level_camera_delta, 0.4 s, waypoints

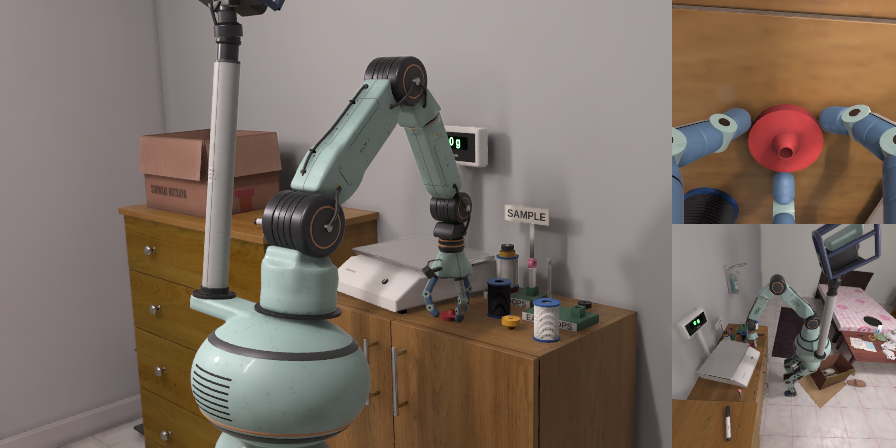R 249 589 1881, 0 100 0, -28 0 96, 58, tips 0 -36 147, 32 18 147, -33 18 147. Base. Camera 1405, -1 19 98, 100 4 0

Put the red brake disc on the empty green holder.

R500500500500498500478t500512497i488494497m512493497 B500500500
